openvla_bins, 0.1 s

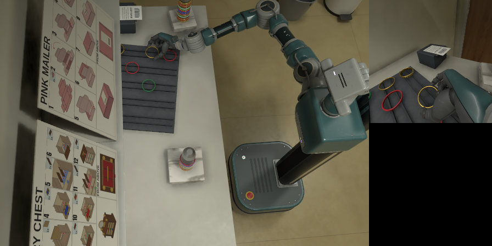R -141 -319 1702, -67 53 52, -44 -85 30, 36, tips 15 11 124, 15 82 126, 6 43 68, -10 41 60, -21 40 55. Base. Camera 1514, 8 -36 -93

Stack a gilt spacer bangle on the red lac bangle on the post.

132 132 114 128 127 124 57 128 128 128 128 128 128 128 128 128 128 128 128 128 128 128 128 128 128
